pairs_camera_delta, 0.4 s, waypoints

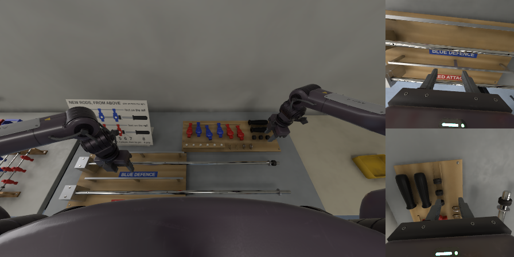R 412 40 715, 0 56 83, 0 83 -56, 42. L -298 176 570, 0 66 75, 100 0 0, 60. Base. Head 0 56. Camera 711, 0 -56 -83

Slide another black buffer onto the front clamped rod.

R: position x=+3 y=-10 z=+50 rotation rx=+0.3 ry=+0.1 rz=-0.1 | L: position x=+0 y=+0 z=+1 rotation rx=+0.0 ry=+0.1 rz=-0.1 | base forward=+0 left=+0 turn_left=+0.0 | head pan=+0.1 tilt=-0.1
